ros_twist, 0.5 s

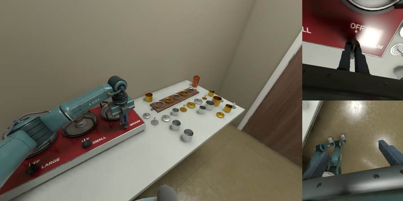R 358 -400 384, 0 0 -100, 0 -100 0, 110. L 525 189 116, 0 -1 -100, 66 -75 0, 11. Base. Camera 116 9 568, 79 8 -60, 11 -99 0

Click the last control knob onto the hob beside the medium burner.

right_twist: {linear: {x: 0.000, y: 0.000, z: 0.000}, angular: {x: 0.00, y: 0.00, z: 0.00}}
right_gripper: {position: 0.110}
left_twist: {linear: {x: 0.005, y: 0.001, z: -0.014}, angular: {x: -0.01, y: 0.00, z: -0.02}}
left_gripper: {position: 0.000}
cmd_vel: {linear: {x: 0.000, y: 0.000}, angular: {z: 0.000}}
